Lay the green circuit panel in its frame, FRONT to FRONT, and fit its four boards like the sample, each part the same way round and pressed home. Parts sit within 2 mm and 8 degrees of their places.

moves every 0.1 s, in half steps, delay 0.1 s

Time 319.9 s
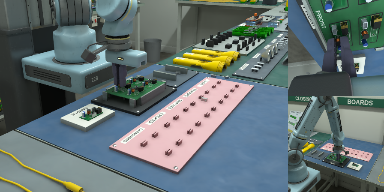C522 R484572443501600499584499445007e461446466

R500506500
R500506500
R500506500
R500506500
R500506500
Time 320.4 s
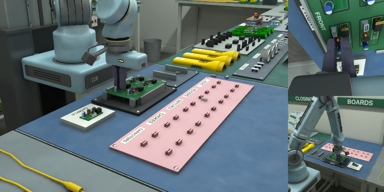C522 R484574443501600499584499446007e462447465

R500506500
hold
R500500500
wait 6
R500500500500500500510
R500500500500500500505
hold
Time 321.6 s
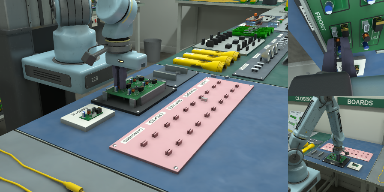C522 R484574443501600499584499446009e462447465

hold
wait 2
R498498501
R497492499
R497476502
R499462503500504500509
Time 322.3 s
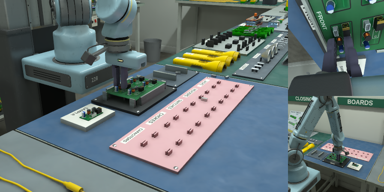C522 R484573443500600499584499446012e461446466

R512462500500522500500
R526472496500544500500
R542486492500564500500
R550498490500578500500
R556506488501586502500
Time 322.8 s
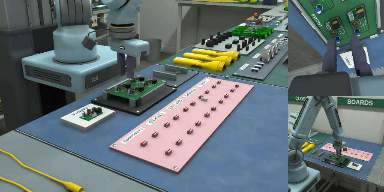C522 R488565443501600499564499424021e461443473

R557508490500588500500
R557508490500588500500
R557508490500586500500
R557508490500588500500
R556510488500588500500
